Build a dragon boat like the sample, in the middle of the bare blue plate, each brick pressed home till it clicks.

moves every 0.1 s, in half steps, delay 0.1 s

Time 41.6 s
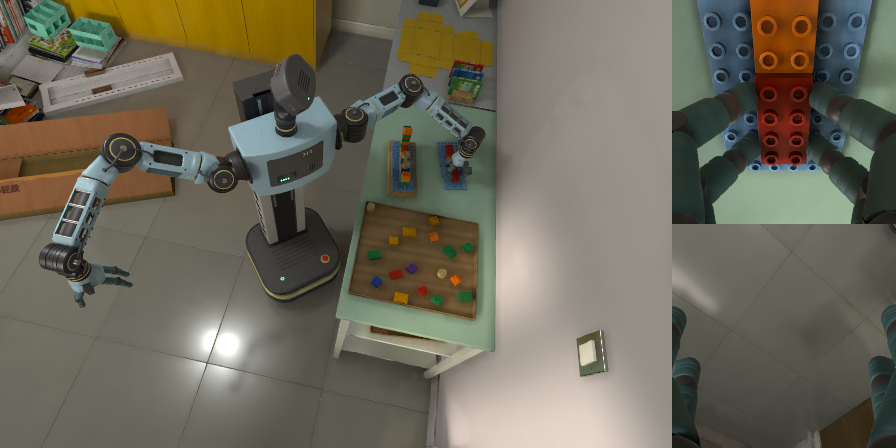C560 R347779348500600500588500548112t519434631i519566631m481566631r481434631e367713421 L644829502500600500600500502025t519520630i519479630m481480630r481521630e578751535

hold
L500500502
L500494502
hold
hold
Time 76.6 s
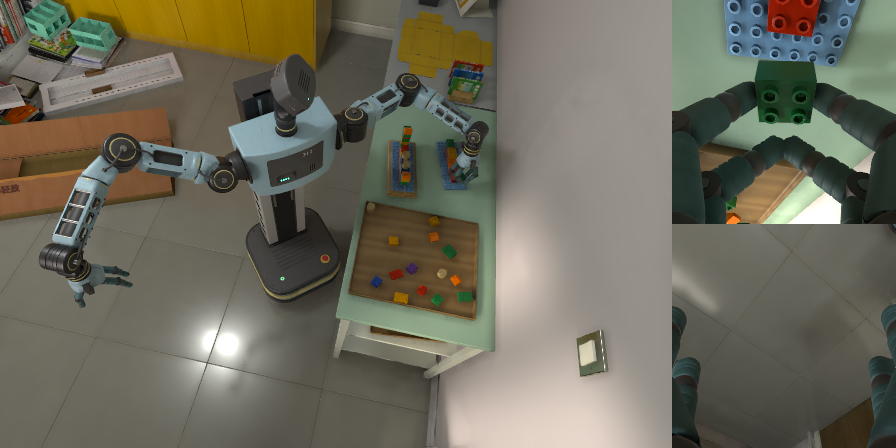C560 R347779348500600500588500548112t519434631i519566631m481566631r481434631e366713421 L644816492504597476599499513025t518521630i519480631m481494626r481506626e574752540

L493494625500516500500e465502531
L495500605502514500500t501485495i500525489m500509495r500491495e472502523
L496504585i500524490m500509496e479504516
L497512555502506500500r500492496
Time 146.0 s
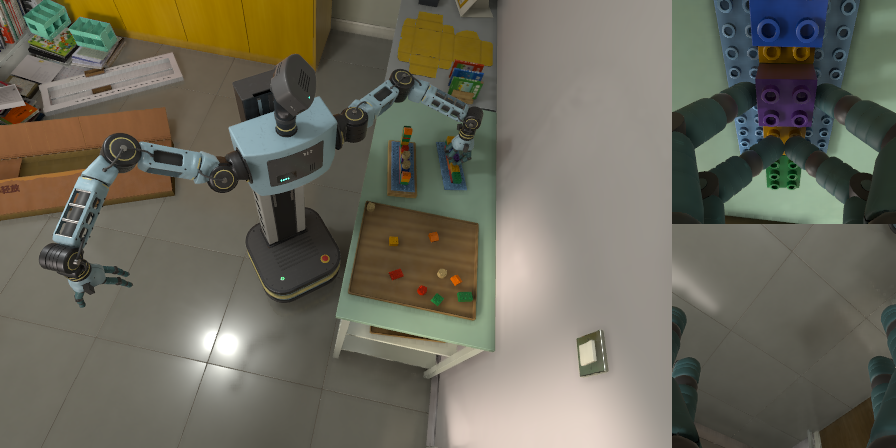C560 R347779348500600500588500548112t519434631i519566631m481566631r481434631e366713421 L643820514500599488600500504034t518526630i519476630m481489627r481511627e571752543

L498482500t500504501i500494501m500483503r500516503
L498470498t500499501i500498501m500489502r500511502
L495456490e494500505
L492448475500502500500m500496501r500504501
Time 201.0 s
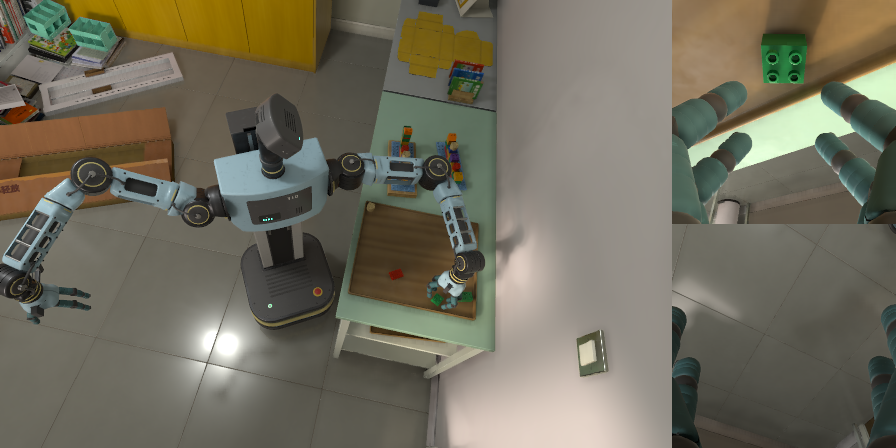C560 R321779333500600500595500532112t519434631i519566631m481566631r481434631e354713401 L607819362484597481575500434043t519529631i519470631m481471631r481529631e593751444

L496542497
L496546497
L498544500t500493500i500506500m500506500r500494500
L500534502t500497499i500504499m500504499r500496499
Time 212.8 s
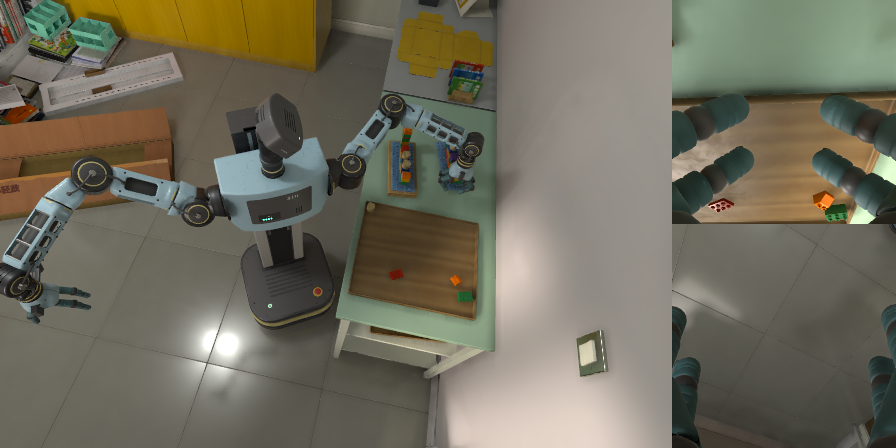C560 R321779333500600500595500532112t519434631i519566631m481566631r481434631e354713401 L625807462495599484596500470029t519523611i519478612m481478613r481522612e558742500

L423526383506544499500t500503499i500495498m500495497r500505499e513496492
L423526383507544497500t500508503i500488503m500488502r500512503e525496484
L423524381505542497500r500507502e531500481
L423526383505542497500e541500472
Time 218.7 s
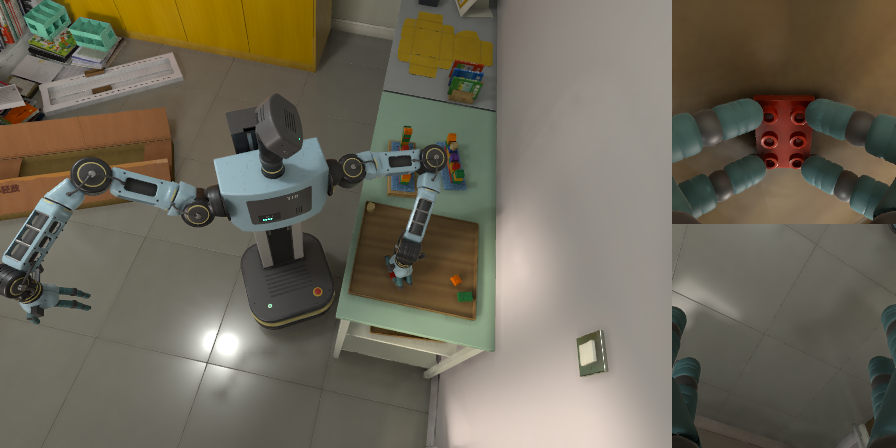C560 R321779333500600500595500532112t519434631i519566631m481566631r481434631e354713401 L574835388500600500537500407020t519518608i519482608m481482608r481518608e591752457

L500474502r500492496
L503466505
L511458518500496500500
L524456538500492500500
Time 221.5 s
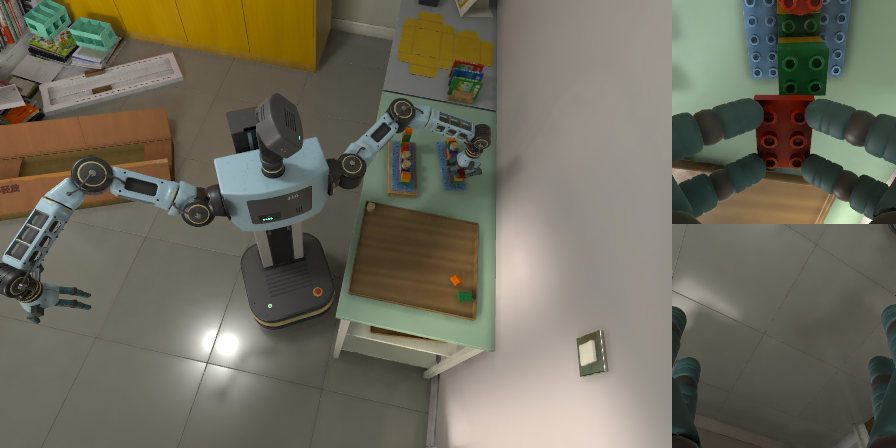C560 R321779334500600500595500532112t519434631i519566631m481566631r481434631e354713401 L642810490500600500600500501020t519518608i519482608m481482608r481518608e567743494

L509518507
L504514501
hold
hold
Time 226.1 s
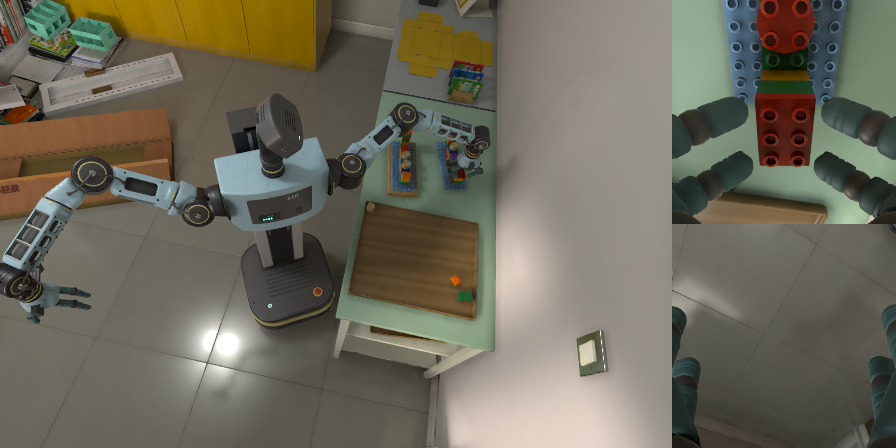C560 R321779334500600500595500532112t519434631i519566631m481566631r481434631e354713401 L643816492501600501600499502037t519527611i519473611m481473611r481527611e569744493

Lt500511512i500489512m500489512r500511512
Lt500523518i500476518m500476518r500524518
Lt500531516i500467517m500467517r500533517
Lt500525509i500472510m500472510r500528510
hold
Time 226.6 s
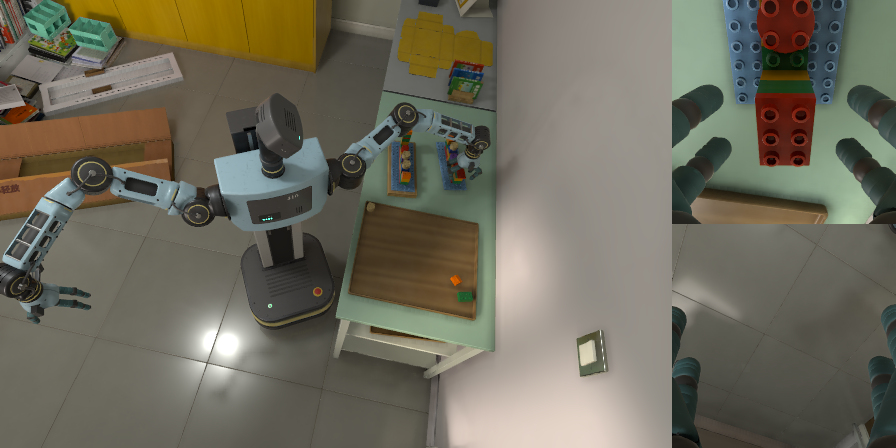C560 R321779334500600500595500532112t519434631i519566631m481566631r481434631e354713401 L643816492500600501600500503092t519555631i519446630m481446630r481554630e569744493

Lt500507500i500492500m500492500r500508500
hold
Lt500502499
L500496500t500489500i500512500m500512500r500488500
L500488500t500488500m500512500r500488500
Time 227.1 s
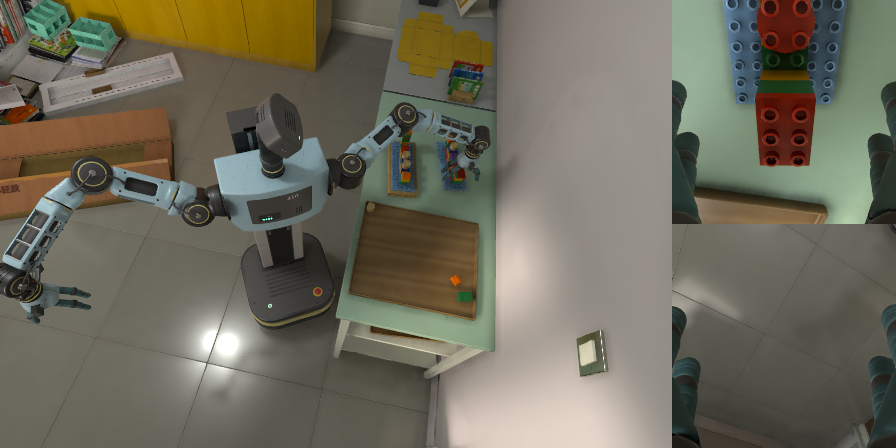C560 R321779334500600500595500532112t519434631i519566631m481566631r481434631e354713401 L643816492500600501600499503112t519565631i519434631m481434631r481566631e569744493

L500478500t500489499m500511499r500490499
L500466498t500490499i500509499m500510499r500491499
L499456492t500489500i500510500m500511500r500489500e491490505
L499448478500504500500t500488500i500510500m500512500r500488500
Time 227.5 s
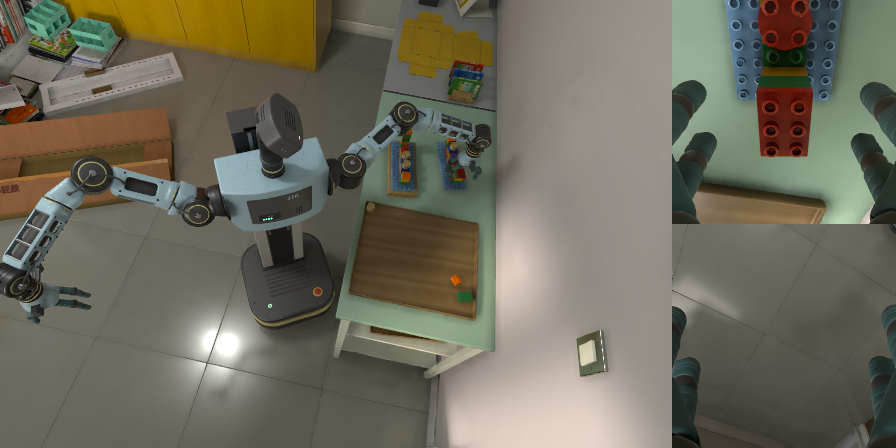C560 R321779334500600500595500532112t519434631i519566631m481566631r481434631e354713401 L643812492501600501600499503085t519549631i519449631m481449631r481552631e568742493

L497450451500512500500t500488500i500511500m500512500r500488500
L496462418500526500500t500488500i500510500m500512500r500489500
L495478390500538500500t500490500i500511500m500512500r500489500
L494494372498546500500t500495500i500511500m500505500r500490500
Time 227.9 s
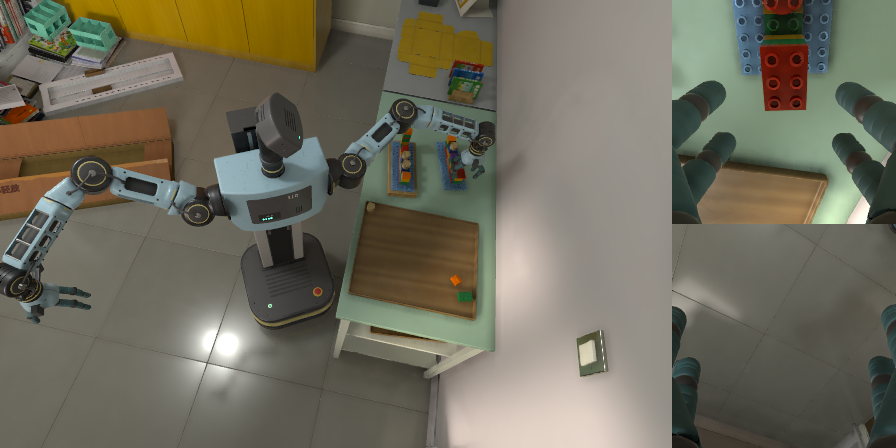C560 R321779334500600500595500532112t519434631i519566631m481566631r481434631e354713401 L643805484501600501600499494058t519535631i519461632m481463631r481538631e568740493

L495504364498550500500t500496500i500504500m500505500r500495500e521504481
L493510359498552500500t500498500i500505500m500504500r500496500e533510473
L493512359500552500500t500496499i500504499m500506499r500495499e538510465
L493512359500552502500t500499500m500502500r500498500e543514458
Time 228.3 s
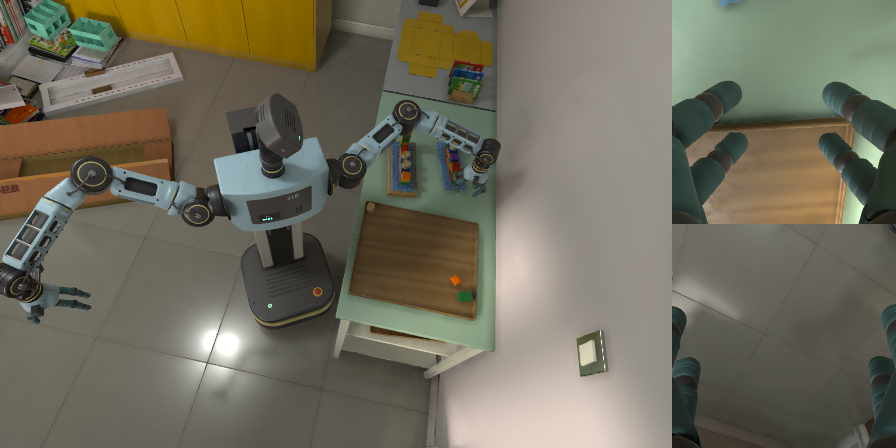C560 R321779333500600500595500532112t519434631i519566631m481566631r481434631e354713401 L642805462501600500594499467045t519530631i519468632m481469631r481531631e572740489

L493512359500552502500i500502500
L493514359498552500500t500501500
L495514360498552500500
L493514359498550500500
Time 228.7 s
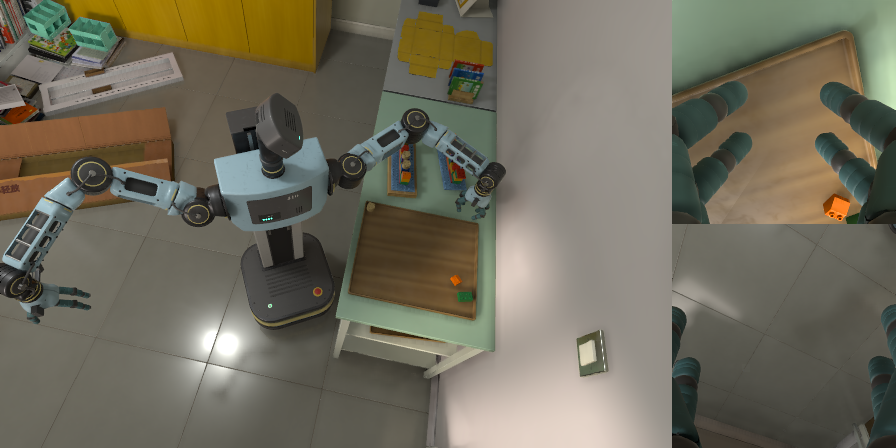C560 R321779333500600500595500532112t519434631i519566631m481566631r481434631e354713401 L641807439501600500581500441042t519529631i519471631m481470631r481529631e580742481

L493512359500550500500
L493512359500550500500
L493512359498552500500
L493514361498552500500
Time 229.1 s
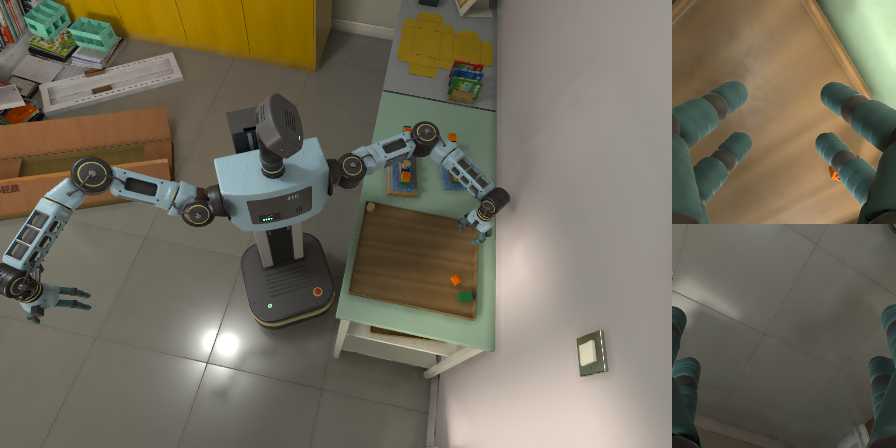C560 R321779333500600500595500532112t519434631i519566631m481566631r481434631e354713401 L640809416500600500561500420042t519529631i519471631m481470631r481530631e588746467

L493514361498552500500
L493514361500552500500
L493514361500550500500
L493516363498550498500
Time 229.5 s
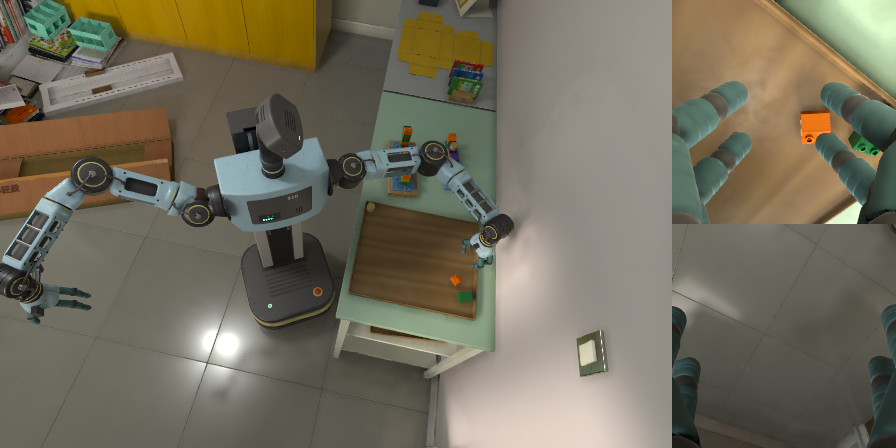C560 R321779333500600500595500532112t519434631i519566631m481566631r481434631e354713401 L639812390500600500531500405042t519529631i519471631m481470631r481530631e592751450

L495520378498544498500e504520385
L494526396498538498500
L498526423498528498500
L497526451
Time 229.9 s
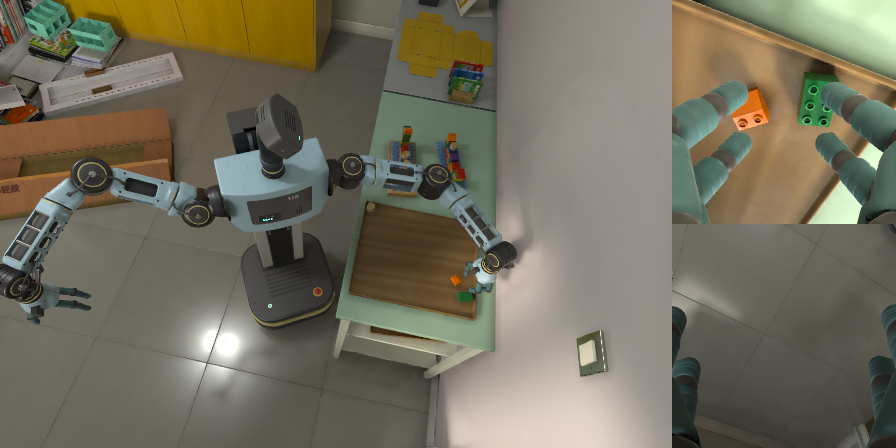C560 R321779333500600500595500532112t519434631i519566631m481566631r481434631e354713401 L638816371500600500509500400042t519529631i519471631m481470631r481530631e592755432

L500522476
hold
hold
L500502500500500500500
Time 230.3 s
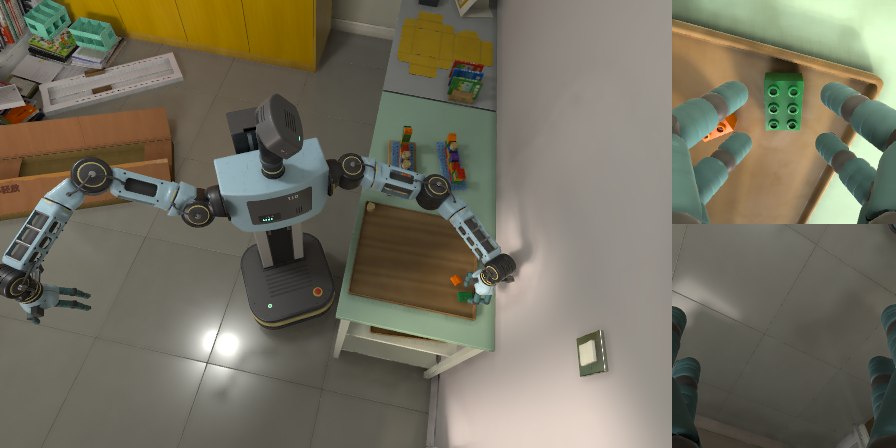C560 R321779333500600500595500532112t519434631i519566631m481566631r481434631e354713402 L638819368500600500506500400042t519529631i519471631m481470631r481530631e592756428

hold
hold
L500498502
hold
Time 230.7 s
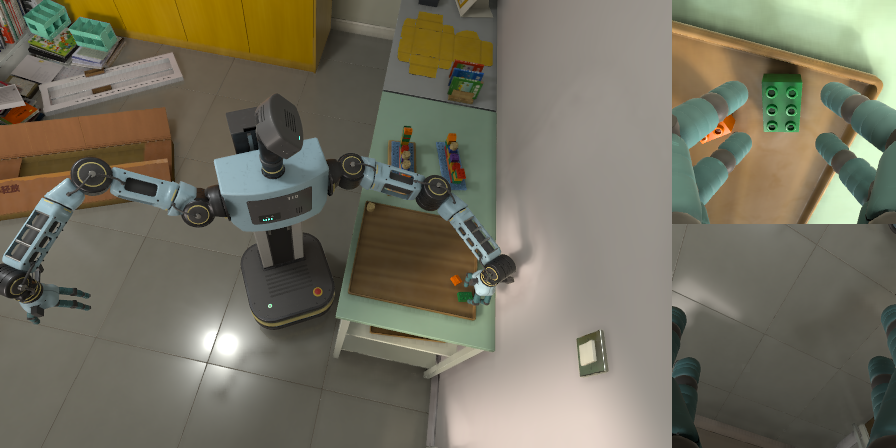C560 R321779333500600500595500532112t519434631i519566631m481566631r481434631e354713402 L638819368500600500506500400042t519529631i519471631m481470631r481530631e591756428

hold
L499498504
L499498504
hold
L499498504
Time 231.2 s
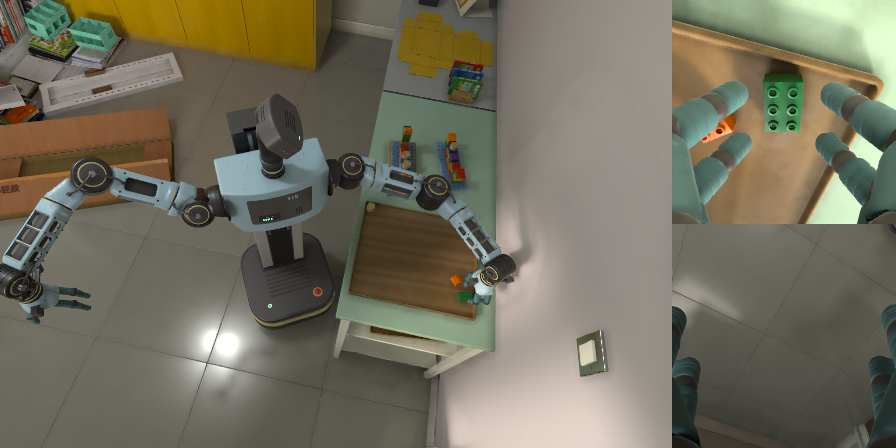C560 R321779333500600500595500532112t519434631i519566631m481566631r481434631e354713401 L638819368500600500506500400042t519529631i519471631m481470631r481530631e592756428

hold
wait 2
L494506501
L488514500
L484530500500502500500
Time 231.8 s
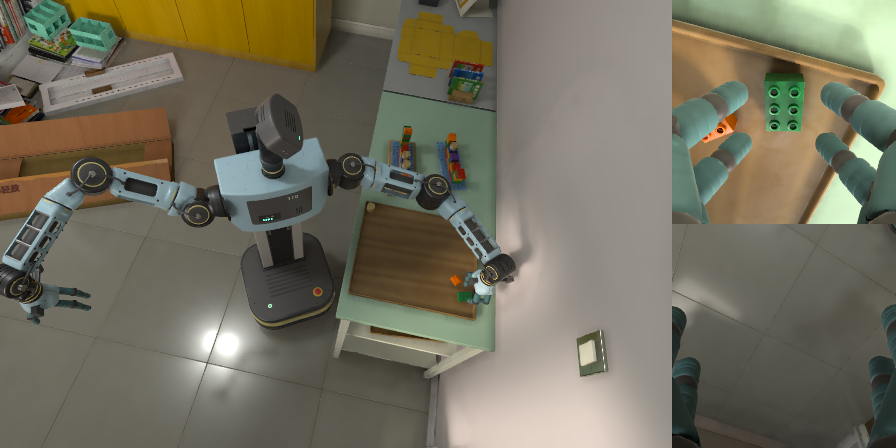C560 R321779333500600500595500532112t519434631i519566631m481566631r481434631e354713401 L638820368500600500506500400042t519529631i519471631m481470631r481530631e592756429

L482542499
L486548500
L491546503t500495501i500507500m500506500r500494500
L496538501t500497500i500505499m500504499r500496499
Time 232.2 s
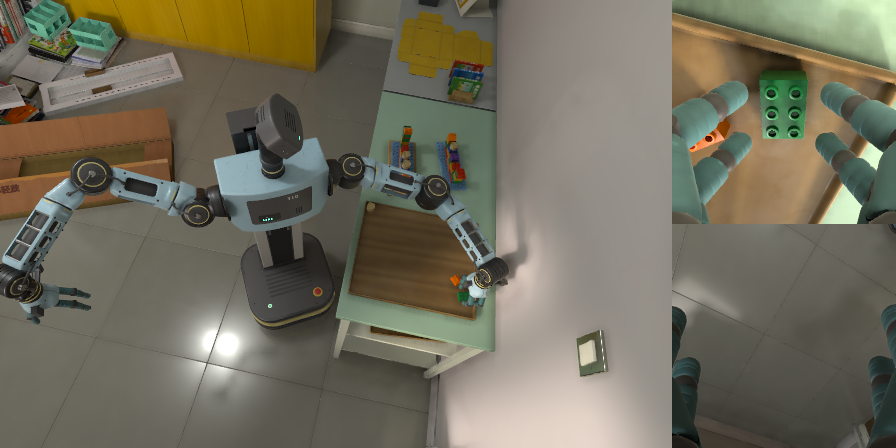C560 R321779333500600500595500532112t519434631i519566631m481566631r481434631e354713401 L635827368500600500505500400040t519528631i519472631m481471631r481529631e591758429

L500528502t500489497i500518495m500518495r500482495
Lt500494500i500506500m500505500r500495500
L500506502t500499501i500500501m500500501r500500501
Lt500492498i500513496m500513496r500486496
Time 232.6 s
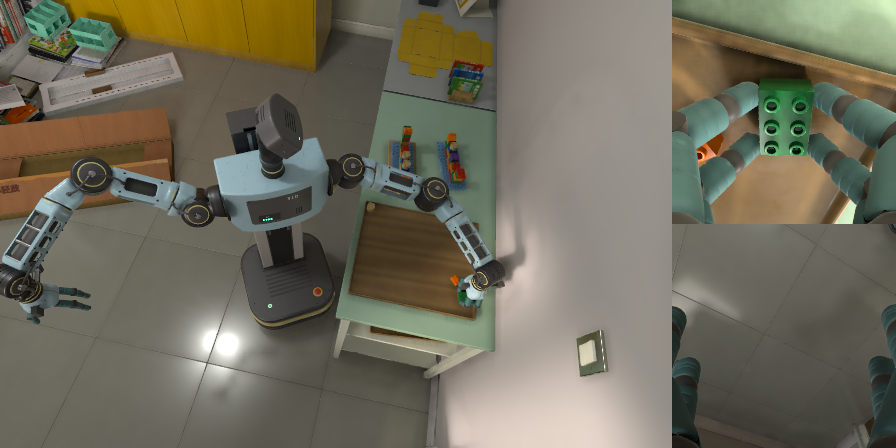C560 R321779333500600500595500532112t519434631i519566631m481566631r481434631e354713401 L635830368500600500505500400029t519523631i519478631m481477631r481523631e591759429

L500502502t500481492i500529486m500529487r500471487
L500488502t500474488i500538478m500538479r500462479
L501470506t500476489
L501446520500494500500
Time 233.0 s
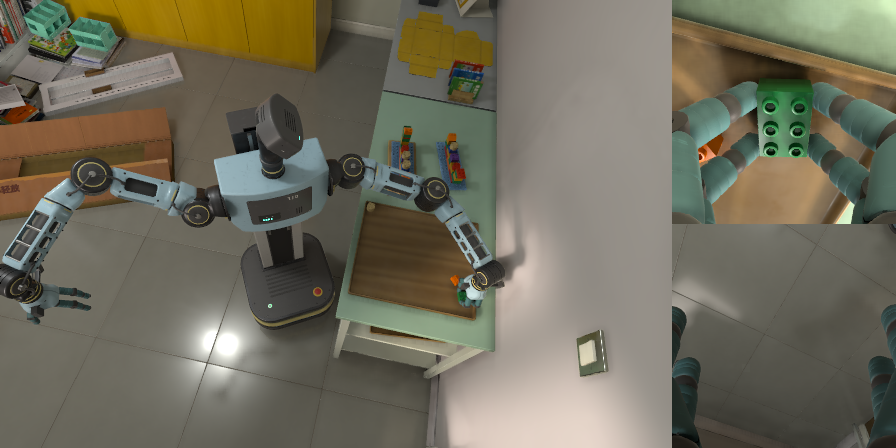C560 R322779333500600500595500532112t519434631i519566631m481566631r481434631e354713401 L635829368500600500505500400025t519521630i519480630m481479630r481520630e591759429

L502432541500484500500
L505430574500472500500
L506440604500460502500
L509454627500454502500
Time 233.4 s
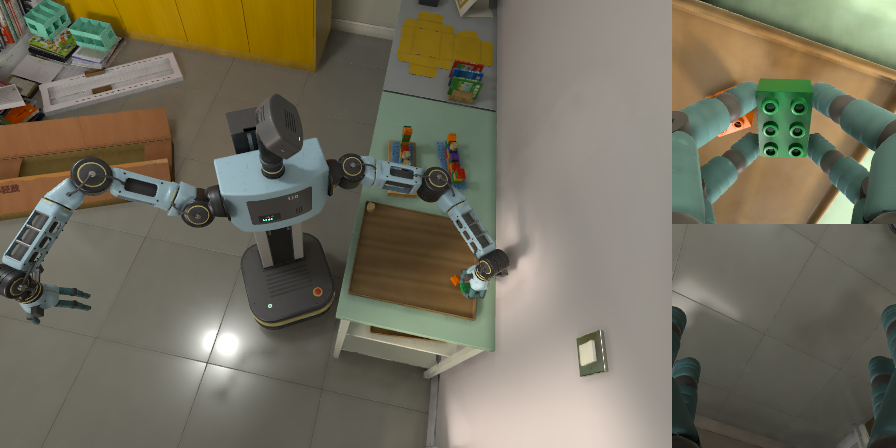C560 R321779333500600500595500532112t519434631i519566631m481566631r481434631e354713402 L636818377501600500518500402025t519521630i519480630m481479630r481520630e593754440

L507466639500450502500
L508474643502448500500
L508478643502448502500
L508480643502448502500
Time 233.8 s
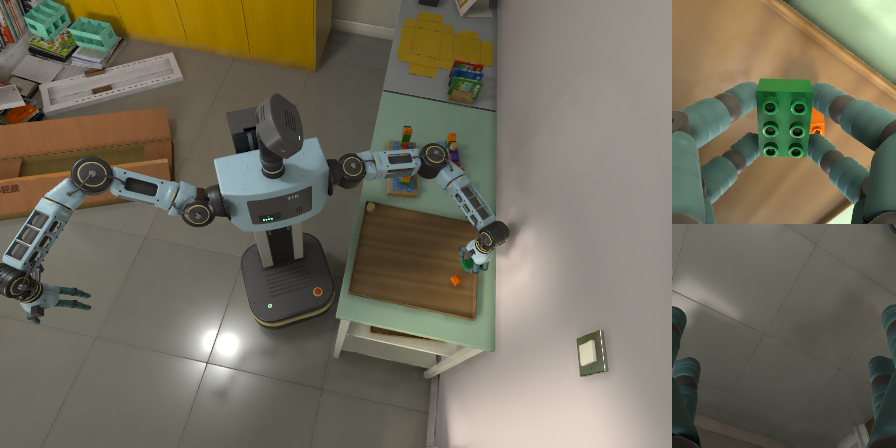C560 R321779333500600500595500532112t519434631i519566631m481566631r481434631e354713401 L637813399501600500544499410025t519521630i519480630m481479630r481520630e590749459

L508482645500448502500e463470595
L508482645500448500500e458476591
L508482645500448500500
L508482643500448502500
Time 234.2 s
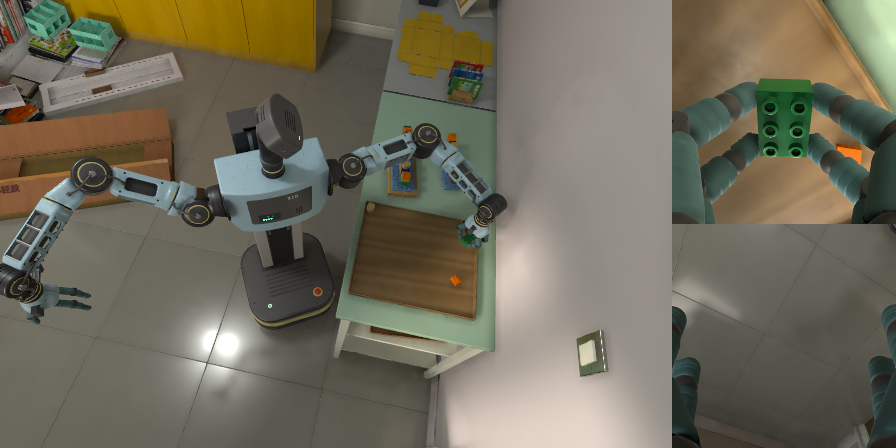C560 R321779333500600500595500532112t519434631i519566631m481566631r481434631e354713401 L639810426501600499571499430025t519521630i519480630m481479630r481520630e584744475

L508482643502450502500
L509480641502450502500
L509480641502450500500e456484552
L509480641500448500500e456490548
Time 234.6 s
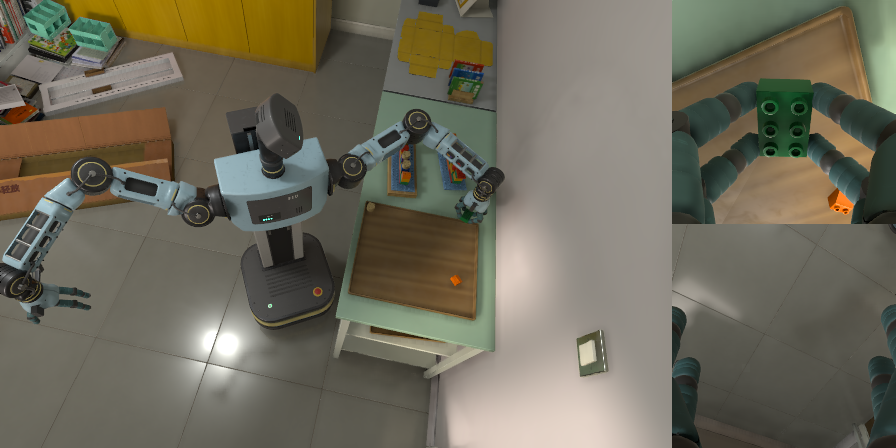C560 R321779333500600500595500532112t519434631i519566631m481566631r481434631e354713401 L640808446500600500586500449025t519521630i519480630m481479630r481520630e576740485

L509482641500448500500
L509482641502448500500
L509482641502450500500
L507484637502452500500
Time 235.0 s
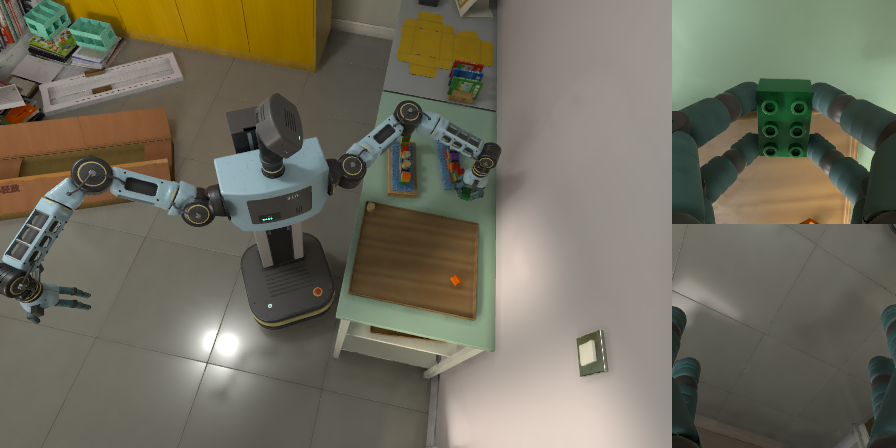C560 R321779334500600500595500532112t519434631i519566631m481566631r481434631e354713401 L642805469500600499597500476025t519521630i519480630m481479630r481520630e570738491

L506486628500454500500e483502516
L505492612502462500500e490508511
L506498590502472500500
L505510559502484500500
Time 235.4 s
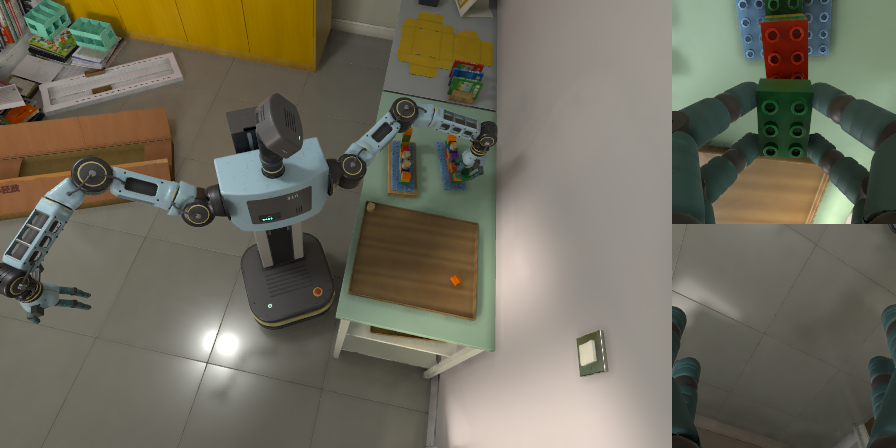C560 R321779334500600500595500532112t519434631i519566631m481566631r481434631e354713401 L643803488500600499600500499025t519521630i519480630m481479630r481520630e568739493

L503516533
L500518512
L499514504
hold
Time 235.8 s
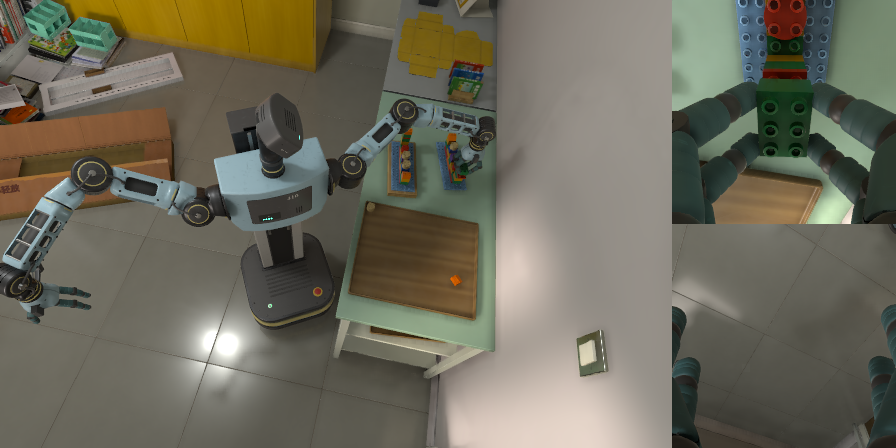C560 R321779334500600500595500532112t519434631i519566631m481566631r481434631e354713401 L643806492500600500600500502025t519521630i519480630m481479630r481520630e568740493

hold
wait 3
L500500498
L501500496
hold
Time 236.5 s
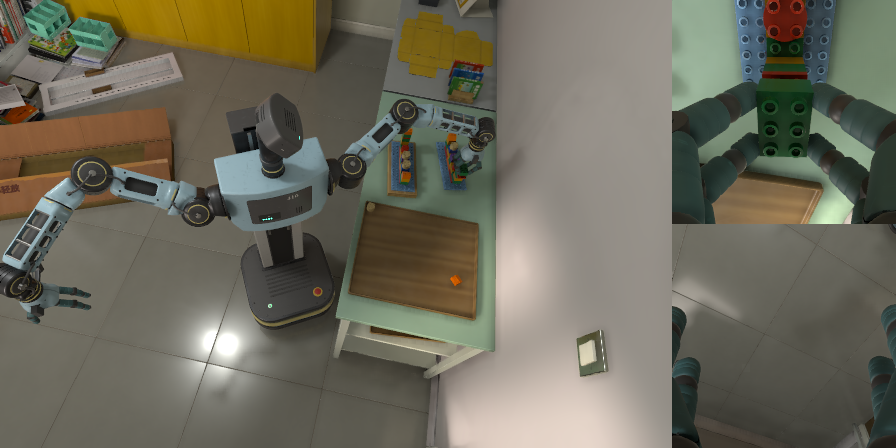C560 R321779334500600500595500532112t519434631i519566631m481566631r481434631e354713401 L643806492500600500600500502025t519521630i519480630m481479630r481520630e568740493

hold
hold
L500504500500498500500
L500506500500496500500
L500508500
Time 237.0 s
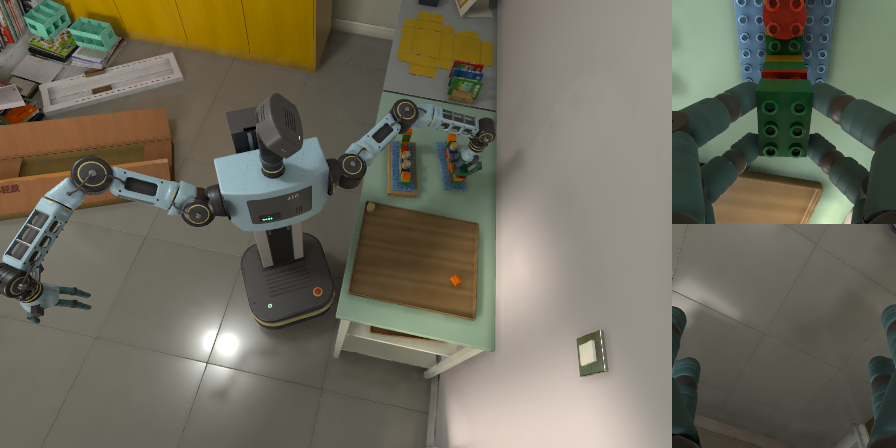C560 R321779334500600500595500532112t519434631i519566631m481566631r481434631e354713401 L643806492500600500600500503025t519521630i519480630m481479630r481520630e568741493

L500508498
L500508498500498500500
L500508498
L500510500
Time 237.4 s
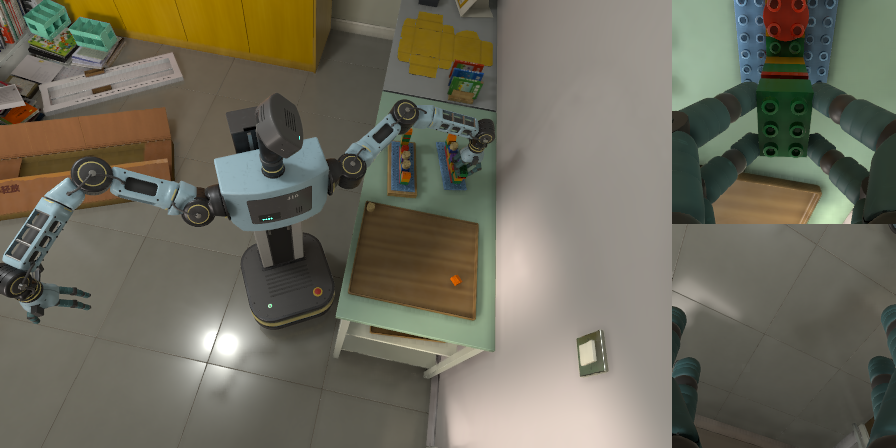C560 R321779334500600500595500532112t519434631i519566631m481566631r481434631e354713401 L643808492500600500600500504025t519521630i519480630m481479630r481520630e568741493

L500510500
hold
hold
hold
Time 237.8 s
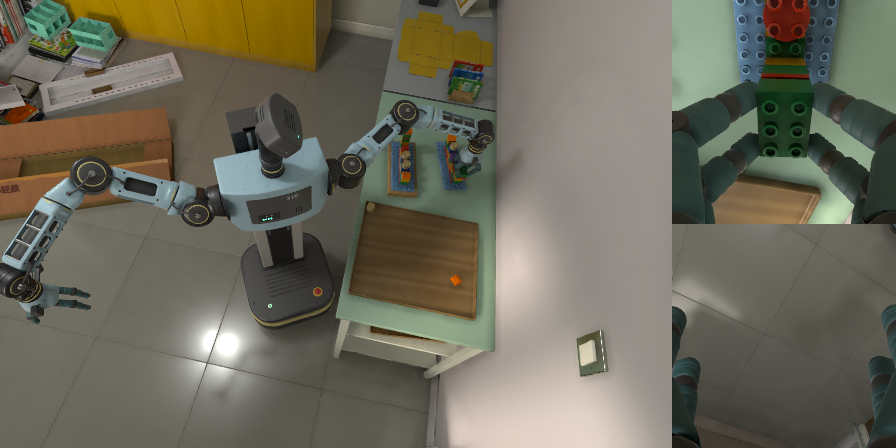C560 R321779333500600500595500532112t519434631i519566631m481566631r481434631e354713401 L643809492500600500600500505024t519521630i519480630m481479630r481520630e568741493

L500514502t500478490i500537478
L499520504
L499526508
L501530508
L501526508t500476490i500536480
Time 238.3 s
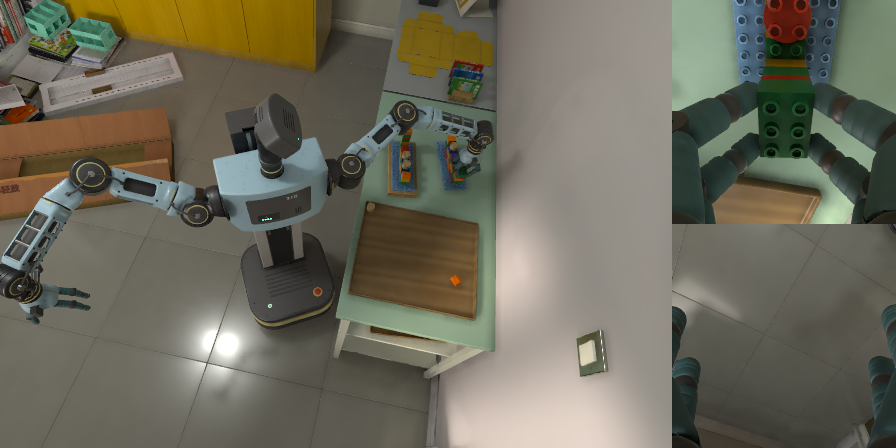C560 R321779333500600500595500532112t519434631i519566631m481566631r481434631e354713401 L643810492500600500600500505024t519522629i519481630m481480630r481521630e569742493

hold
hold
hold
L502514502
L500504498t500481493i500528486m500528487r500471486
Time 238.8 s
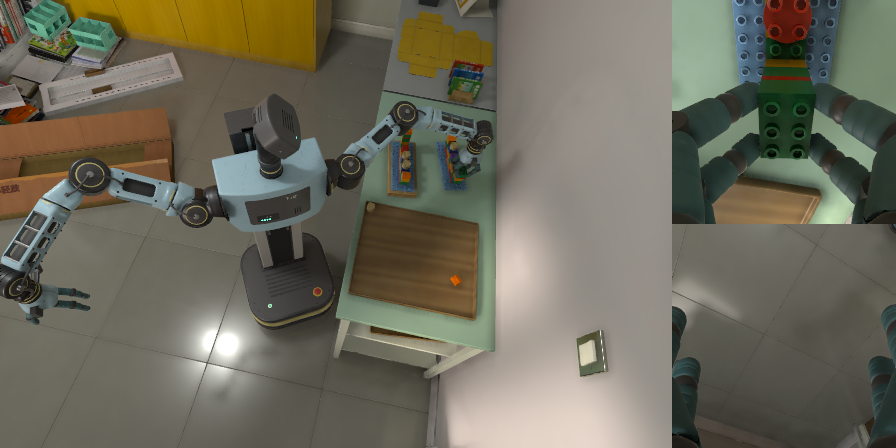C560 R321779333500600500595500532112t519434631i519566631m481566631r481434631e354713402 L643810492500600500600500505024t519522629i519481630m481480630r481521630e569742492

L500502498t500494498i500510497m500510497r500490497
L498500498t500501500i500499500m500499500r500501500
L498500500t500503500i500497500m500497500r500503500
L498498500t500504500i500496500m500496500r500504500
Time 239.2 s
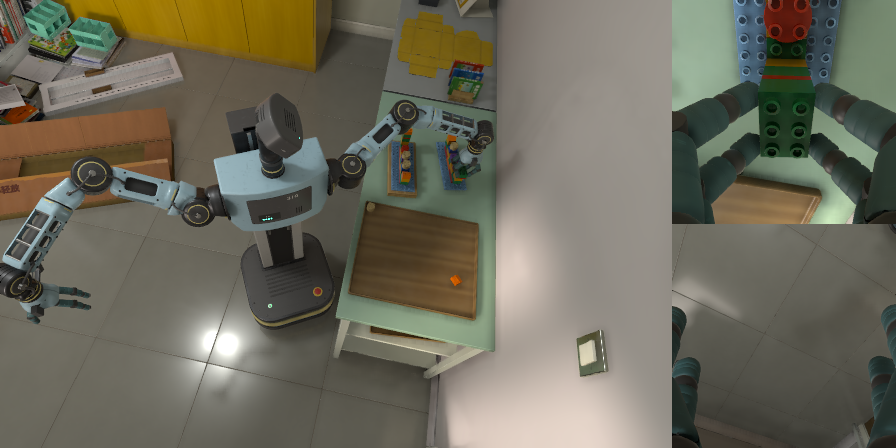C560 R321779333500600500595500532112t519434631i519566631m481566631r481434631e354713401 L643809492500600500600500505029t519524630i519479630m481478630r481523630e568741493

L498486500
L498472498
L498458490500502500500i500496500m500497500r500503500
L498452475500504500500t500502501i500496501m500496501
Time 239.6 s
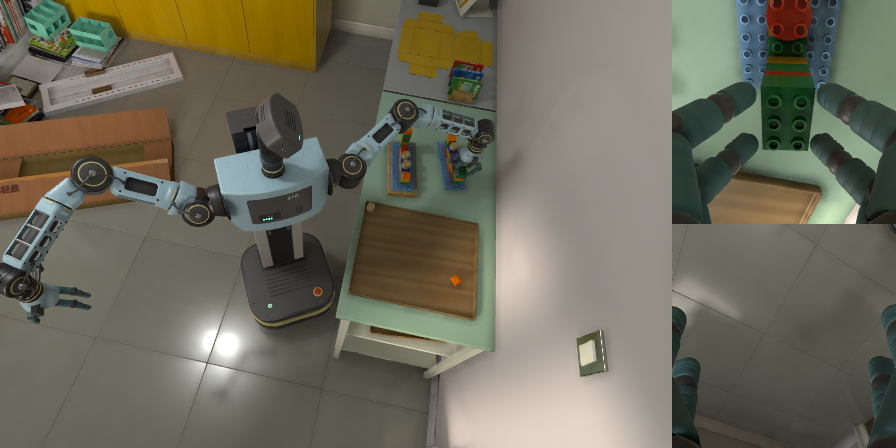C560 R321779334500600500595500532112t519434631i519566631m481566631r481434631e354713401 L643805491500600500600500504036t519527630i519474630m481474630r481527630e568740493

L494460448500512500500i500496501r500503501
L490476420500522500500t500502501i500497501e498490500
L487494391500532500500e505498497
L485508374500538500500m500499500e511504492
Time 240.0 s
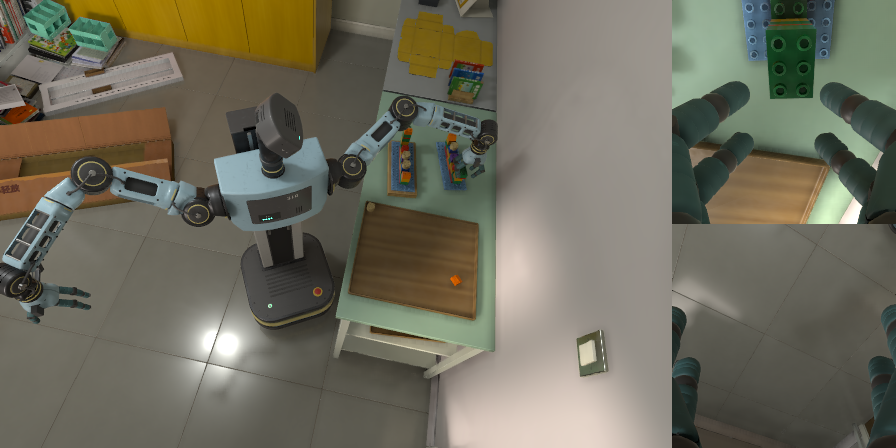C560 R321779334500600500595500532112t519434631i519566631m481566631r481434631e354713401 L642801480500600500600500495041t519529631i519471631m481472631r481529631e567737493

L484520366500542500500
L483526362498544500500
L483528362498544500500
L483528362498542500500
